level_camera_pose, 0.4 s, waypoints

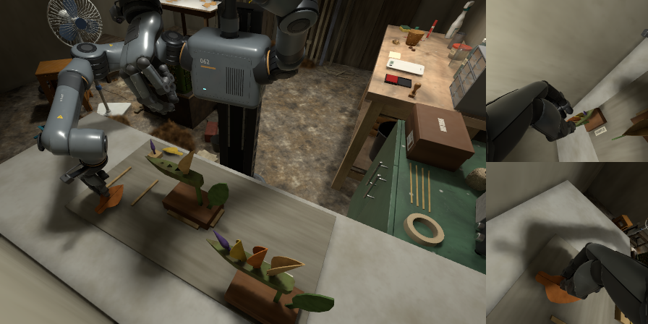R -410 617 461, 24 96 -12, -84 27 47, 0, tips 16 39 123, 24 51 125, 6 53 124, -14 42 57. L -131 243 396, 47 88 -8, 27 -6 96, 13, tips 16 -32 123, 25 -62 125, 6 -62 124, -13 -40 67. Base. Camera 691, 3 71 70, 100 -4 0
R398654365524596488416527547000t500500500i500500500m500500500r500500500 L467561349547588492527494596013t500500500i500500500m500500500r500500500 B500500500

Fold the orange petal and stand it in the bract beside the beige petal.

R407638368555580478442556559000t503520491i499488495m500492496r500499500 L462579352516597516537479591012
